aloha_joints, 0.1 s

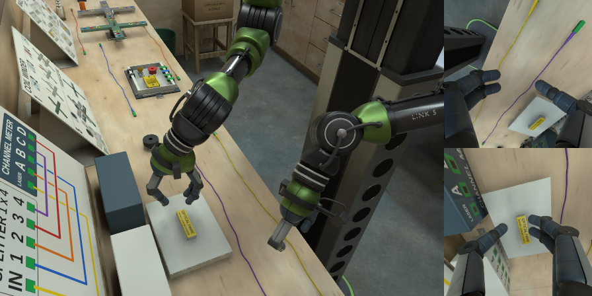R joints -46 -2 90 -33 -65 -120, 400 34 84, -1 1 -100, -99 11 1, 34, tips 0 -26 146, 12 25 147, -12 25 147. L joints -19 -45 120 -36 -50 -117, 222 225 92, 0 0 -100, 90 43 0, 52, tips 0 35 132, 12 -34 133, -12 -34 133. Torso joints 812. Base. Camera 526 540 657, -32 -70 -64, -92 39 4
[-0.338, -0.784, 2.090, -0.634, -0.877, -2.049, 0.41, 0.000, 0.035, 0.132, 0.012, -0.034, 0.133, -0.012, -0.034, 0.133, -0.803, -0.043, 1.579, -0.580, -1.139, -2.090, 0.27, 0.000, -0.026, 0.146, 0.012, 0.025, 0.147, -0.012, 0.025, 0.147, 0.812, 0.000, 0.000, 0.000]

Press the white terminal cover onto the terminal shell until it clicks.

[-0.340, -0.784, 2.091, -0.634, -0.878, -2.047, 0.41, 0.000, 0.035, 0.132, 0.012, -0.034, 0.133, -0.012, -0.034, 0.133, -0.846, 0.039, 1.466, -0.547, -1.100, -2.144, 0.27, 0.000, -0.026, 0.146, 0.012, 0.025, 0.147, -0.012, 0.025, 0.147, 0.812, 0.000, 0.000, 0.000]
